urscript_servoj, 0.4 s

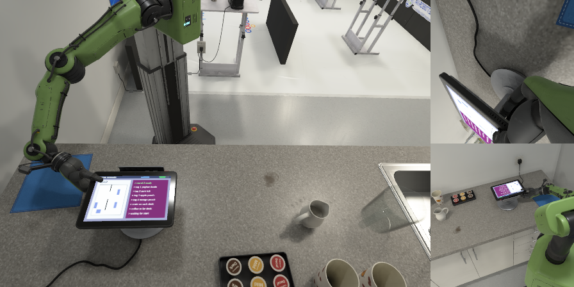R joints -24 73 46 65 -127, 405 -631 1049, 82 45 34, 39 -3 -92, 13, tips 14 34 124, 19 63 125, 4 61 125, -13 55 120. Torso joints 775. Camera 849 -652 1674, -39 47 -79, 73 68 5
servoj([-0.4217, 1.2675, 0.8055, 1.1322, -2.2216])
rq_move(222)
set_thumb([0.014, 0.034, 0.124])
set_index([0.019, 0.063, 0.125])
set_middle([0.004, 0.061, 0.125])
set_ring([-0.013, 0.055, 0.120])
set_torso([0.775])

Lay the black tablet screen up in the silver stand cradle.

servoj([-0.4065, 1.2446, 0.8024, 1.1301, -2.2364])
rq_move(255)
set_thumb([0.009, 0.061, 0.113])
set_index([0.020, 0.040, 0.117])
set_middle([0.005, 0.050, 0.121])
set_ring([-0.012, 0.051, 0.119])
